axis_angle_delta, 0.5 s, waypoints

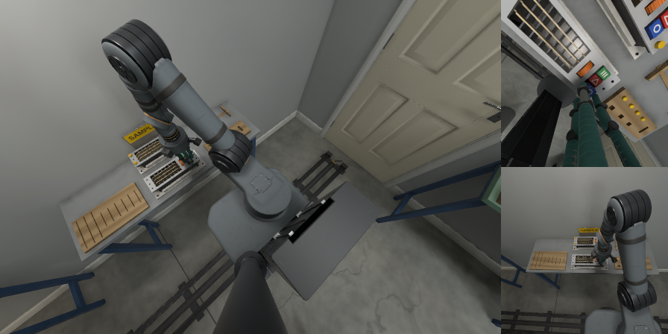R 462 118 82, 0 0 -100, 100 1 0, 30. Base. Camera -14 130 799, 32 -27 -91, -64 -77 0

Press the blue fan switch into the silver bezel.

position: -0.1 0.1 -0.7; gripper: 0.0
base: 0.0 0.0 0.0
